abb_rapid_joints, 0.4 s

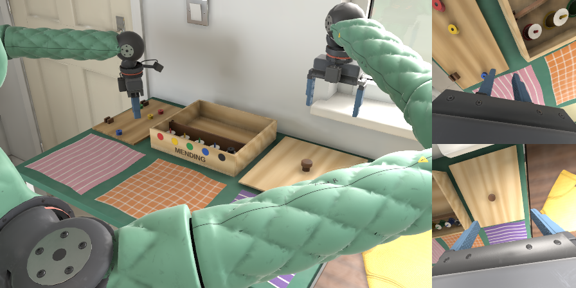R joints 107 49 -93 92 -79 99 -136, 828 -319 233, 0 0 -100, 0 -100 0, 110. L joints 103 55 -100 111 97 -87 14, 724 262 108, 0 -1 -100, -66 -75 0, 36. Torso joints 490. Base. Camera -141 -595 671, 73 47 -50, 54 -84 0
T_ROB_R: MoveAbsJ [106.6,48.8,-93.5,92.0,-79.2,98.5,-136.3], vmax, fine, tool0;
T_ROB_R: g_MoveTo 110.0;
T_ROB_L: MoveAbsJ [103.0,54.8,-99.8,111.3,97.1,-87.1,14.5], vmax, fine, tool0;
T_ROB_L: g_MoveTo 36.2;
Set_torso [489.7];
Set_base [0.0,0.0,0.0];

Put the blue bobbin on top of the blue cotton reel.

T_ROB_R: MoveAbsJ [106.5,48.9,-93.5,92.0,-79.2,98.5,-136.4], vmax, fine, tool0;
T_ROB_L: MoveAbsJ [102.7,61.2,-100.7,111.6,95.7,-87.3,9.4], vmax, fine, tool0;
T_ROB_L: g_MoveTo 36.7;
Set_base [0.1,-0.1,0.0];
